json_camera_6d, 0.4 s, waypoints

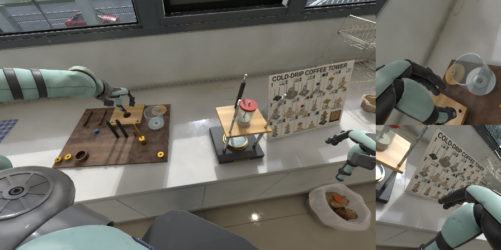R 355 78 346, 4 64 77, 38 -72 58, 81, tips 13 -10 103, 18 89 104, 3 90 105. L -250 -75 603, 4 64 77, -42 71 -57, 30, tips 13 -18 105, 20 -60 106, 5 -61 106. Base. Head 22 45. Camera 1384, -4 -64 -77
{"right": {"position": [0.355, 0.078, 0.346], "rotation": [-0.926, -0.268, 0.265, 0.375, -0.723, 0.580], "gripper": 0.081, "thumb": [0.013, -0.010, 0.103], "index": [0.018, 0.089, 0.104], "middle": [0.003, 0.090, 0.105]}, "left": {"position": [-0.250, -0.075, 0.603], "rotation": [0.907, 0.302, -0.293, -0.420, 0.710, -0.566], "gripper": 0.030, "thumb": [0.013, -0.018, 0.105], "index": [0.020, -0.060, 0.106], "middle": [0.005, -0.061, 0.106]}, "base": [0.000, 0.000, 0.000], "head": [0.386, 0.781]}

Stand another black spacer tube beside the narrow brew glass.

{"right": {"position": [0.354, 0.078, 0.346], "rotation": [-0.926, -0.268, 0.265, 0.375, -0.723, 0.580], "gripper": 0.081, "thumb": [0.013, -0.010, 0.103], "index": [0.018, 0.089, 0.104], "middle": [0.003, 0.090, 0.105]}, "left": {"position": [-0.319, -0.045, 0.612], "rotation": [0.845, 0.386, -0.369, -0.532, 0.667, -0.521], "gripper": 0.030, "thumb": [0.013, -0.018, 0.105], "index": [0.020, -0.060, 0.106], "middle": [0.005, -0.061, 0.106]}, "base": [0.000, 0.000, 0.000], "head": [0.385, 0.780]}
